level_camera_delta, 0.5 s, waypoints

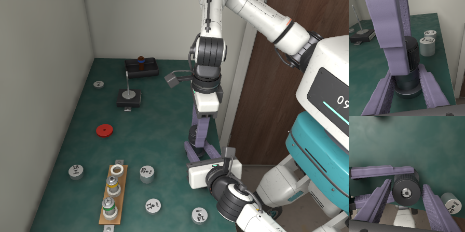R 88 552 530, 0 100 0, -9 0 100, 59. L 88 600 531, -23 34 91, 97 0 24, 42. Base. Camera 1428, 3 67 74, 100 -4 0

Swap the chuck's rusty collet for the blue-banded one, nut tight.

R500499500500396500460 L500499500500500500490
